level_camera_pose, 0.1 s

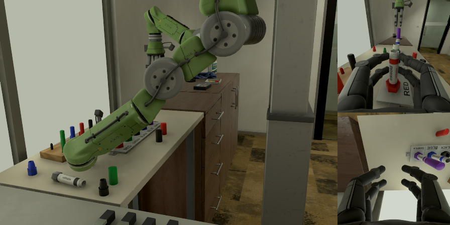R -60 192 1417, 0 100 0, -33 0 -94, 35, tips 18 -26 147, 18 26 146, -18 26 146, -18 -26 146. L -187 315 1024, 23 0 97, 97 0 -23, 17, tips 18 17 146, 18 -16 146, -18 -16 146, -18 16 146. Base. Camera 398, -1 25 97, 100 2 0
R485548604500600500467500406035t500500500i500500500m500500500r500500500 L453579506523500597597500477017t500500500i500500500m500500500r500500500 B500500500

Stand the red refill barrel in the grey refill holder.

R485548604500600500467500406036t500500501i500501501m500501501r500499501 L453579506523500597597500477018t500501500i500499500m500499500r500501500
